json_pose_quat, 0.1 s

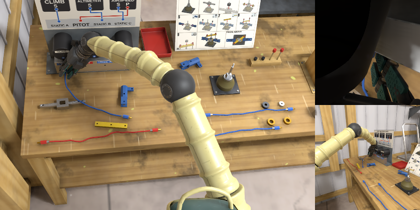R 999 77 59, 18 53 -83, -27 -78 -56, 27. Camera 22 214 1354, 43 -29 -85, -43 -90 9
{"arm": {"position": [0.999, 0.077, 0.059], "rotation": [0.288, -0.943, 0.159, -0.045], "gripper": 0.027}}

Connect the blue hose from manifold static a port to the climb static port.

{"arm": {"position": [0.996, 0.074, 0.064], "rotation": [0.289, -0.943, 0.158, -0.045]}}
